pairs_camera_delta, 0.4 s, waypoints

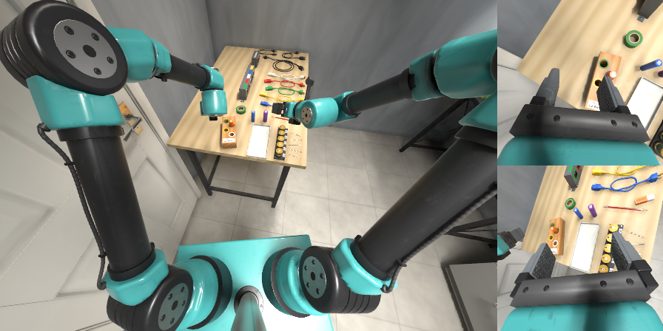R 151 -225 680, -30 -36 88, 95 -2 32, 94. L -168 -248 766, -27 -19 94, 96 -9 26, 64. Camera 1488, 0 -55 -84

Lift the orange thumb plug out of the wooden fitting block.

R: position x=-44 y=-44 z=+62 rotation rx=-19.9 ry=+5.2 rz=-4.6 | L: position x=+72 y=-7 z=+93 rotation rx=-12.6 ry=+11.6 rz=-3.7 grip=-9
